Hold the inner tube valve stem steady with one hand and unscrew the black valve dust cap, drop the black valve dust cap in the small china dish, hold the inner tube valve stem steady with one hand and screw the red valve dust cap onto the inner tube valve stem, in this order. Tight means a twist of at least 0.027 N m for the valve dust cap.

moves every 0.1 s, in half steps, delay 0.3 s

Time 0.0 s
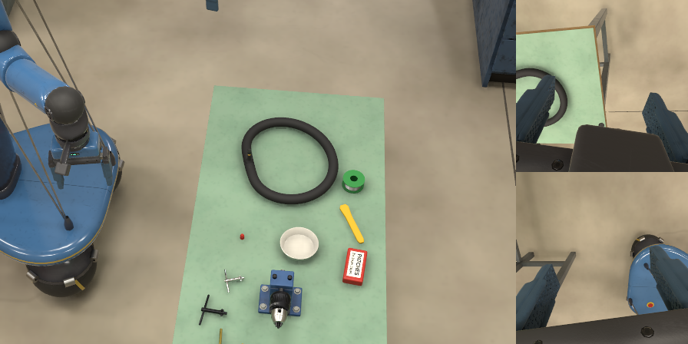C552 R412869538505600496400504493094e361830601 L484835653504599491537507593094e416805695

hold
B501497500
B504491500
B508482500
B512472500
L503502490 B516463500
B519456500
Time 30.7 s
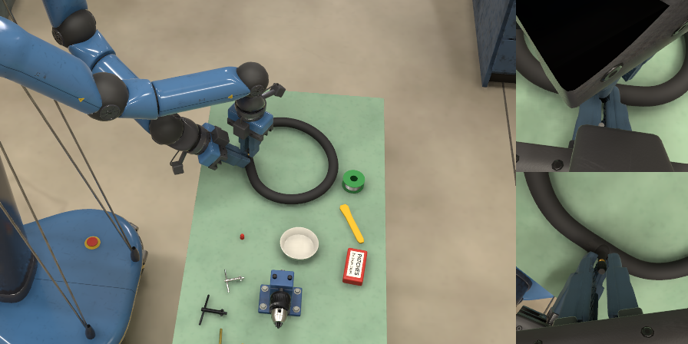C552 R501885575500600500575500434015e428812548 L500893575576564514518500402008e401830620

R498500499500500500495
hold
hold
hold
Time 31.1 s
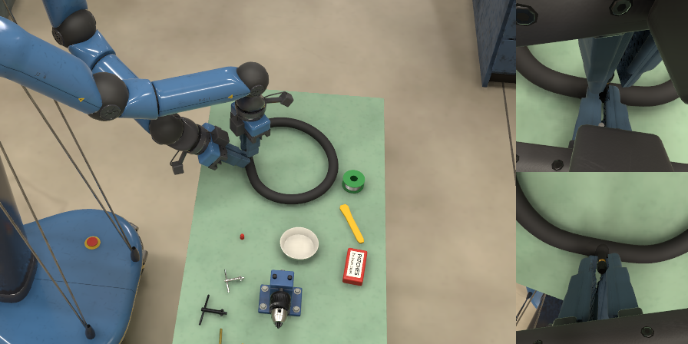C552 R501885575500600500554500416015e428812548 L500893575576564514518500402008e401830620

R500500500500500500496
R500500500500500500497
hold
hold
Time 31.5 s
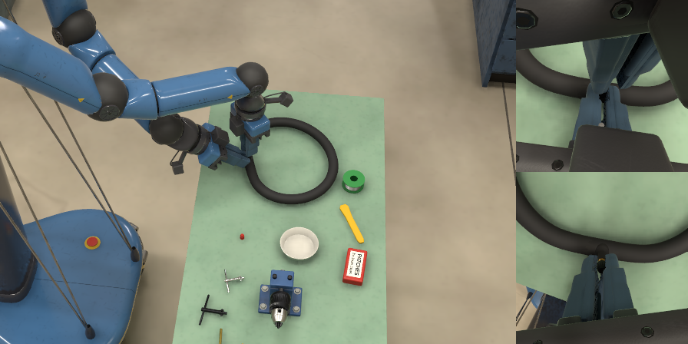C552 R501885575500600500554500416010e427812548 L500893575576564514518500402008e401830620

R500500500500492500500
R500500500500452500500
R500500500500412500500
R500500500500394500500
R500500500500392500500
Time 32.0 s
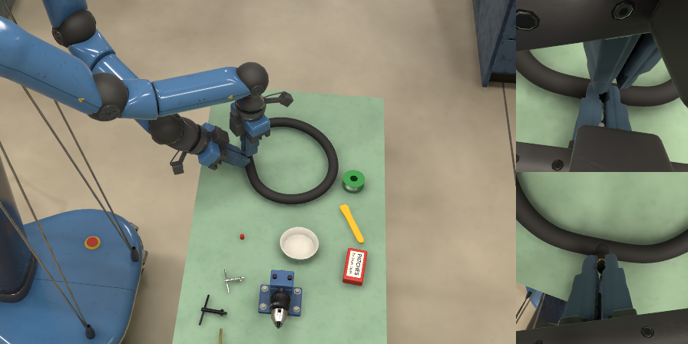C552 R501885575500600500556500417009e428812548 L500893575576564514518500402008e401830620

R499500502500390500500
R499500502500390500500
R499500502500390500500
R499500502502390501500
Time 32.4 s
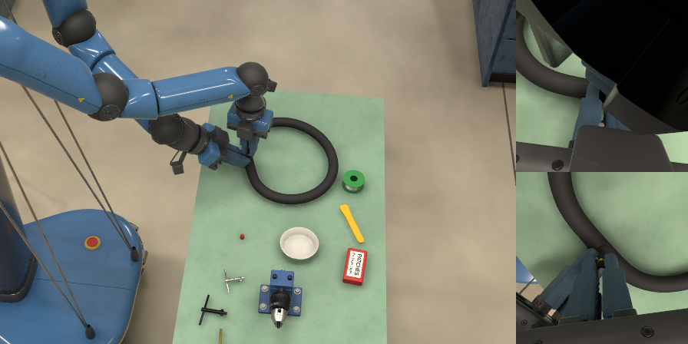C552 R501885575500600500597500476009e428812548 L500893575576564514518500402008e401830620

R499500502502390501500
R499500502500390500500
R499500502500390500500
R500500500500390500500
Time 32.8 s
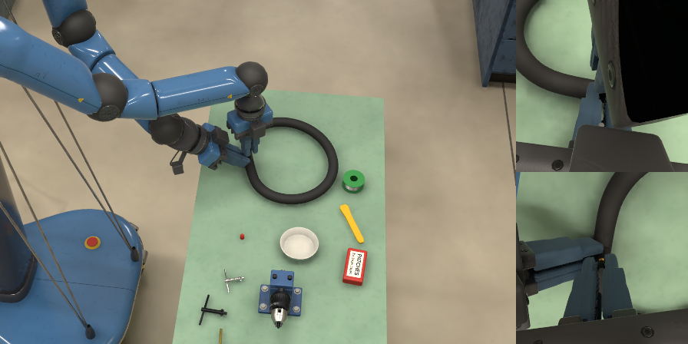C552 R501884575500600500583500556009e427812548 L499893575576564514518500402008e401830620

R498500499499390502500
R498500499499390502500
R500500500500390500500
R500500500500392500500
